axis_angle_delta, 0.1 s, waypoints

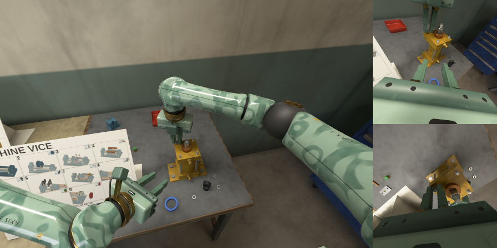R 512 -68 169, -1 0 -100, -43 -90 1, 12. L 367 15 174, 62 -62 -49, -70 -71 1, 36. Base. Head -13 44. Camera 128 -18 620, 71 -16 -69, -22 -98 0

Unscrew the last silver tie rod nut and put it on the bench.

right position: -0.4 0.1 -0.2; rotation: 0.00 0.02 1.00 28.5; gripper: 0.7
left position: -0.1 0.0 0.1; rotation: -0.76 -0.65 0.06 0.3
base: 0.0 0.0 0.0
head: -0.3 0.0
